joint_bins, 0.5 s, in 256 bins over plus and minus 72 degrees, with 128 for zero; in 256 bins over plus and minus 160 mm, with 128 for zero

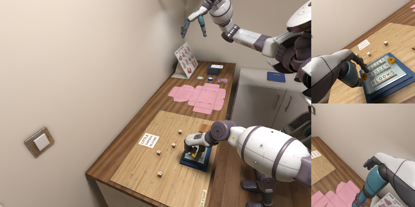R joints 115 60 -47 115 -101 107 -134, 620 -311 1375, 0 0 -100, 100 0 0, 119, tips 21 -14 152, 30 130 154, 6 130 155. L joints 99 80 -91 126 54 -49 43, 603 336 937, 0 0 -100, -97 26 0, 2, tips 4 -42 153, 40 -74 155, 9 -55 88. Torso joints 474. Base. Camera 642 915 1644, 19 -81 -56, -98 -18 -8

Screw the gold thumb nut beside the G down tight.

128 128 128 128 128 128 128 255 128 128 128 128 128 128 128 128 128 128 128 128 128 128 128 128 12 140 125 127 118 131 127 128 128 128 128 128 128 128
